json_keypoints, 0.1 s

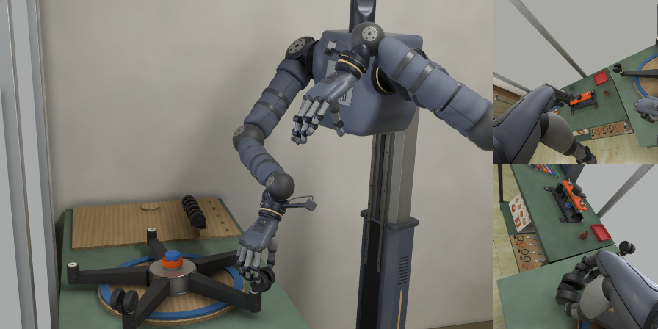R 472 178 129, -4 3 -100, 93 38 -3, 49, tips 10 13 124, 20 76 126, 4 78 126, -14 77 121, -28 71 109. L 440 331 508, 0 0 -100, -100 0 0, 96, tips 15 12 123, 21 -106 124, 4 -106 125, -13 -107 122, -28 -104 102. Base. Camera 1241 1353 796, -50 -82 -27, -86 52 2
{"right": {"points": [477.5, 175.1, 248.9, 440.5, 165.2, 130.1, 504.2, 191.0, 128.0], "thumb": [10.4, 13.3, 124.3], "index": [20.4, 76.1, 125.7], "middle": [4.5, 77.9, 125.9], "ring": [-13.7, 77.1, 121.1], "little": [-27.8, 71.1, 109.0]}, "left": {"points": [440.2, 330.7, 628.4, 382.2, 330.7, 508.4, 498.2, 330.7, 508.3], "thumb": [15.1, 12.0, 123.1], "index": [21.1, -105.7, 124.2], "middle": [4.0, -106.2, 125.3], "ring": [-12.6, -106.9, 121.5], "little": [-28.2, -104.4, 102.2]}, "base": [0.0, 0.0, 0.000]}

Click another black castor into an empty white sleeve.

{"right": {"points": [477.0, 174.7, 249.0, 434.9, 163.0, 130.4, 508.5, 192.5, 127.9], "thumb": [11.4, 6.3, 123.3], "index": [20.4, 83.1, 125.7], "middle": [4.5, 84.9, 125.9], "ring": [-13.7, 85.1, 121.1], "little": [-27.8, 83.1, 109.0]}, "left": {"points": [439.9, 330.0, 628.4, 381.9, 330.0, 508.5, 497.9, 330.0, 508.4], "thumb": [15.0, 12.0, 123.1]}, "base": [0.1, 0.0, 0.000]}
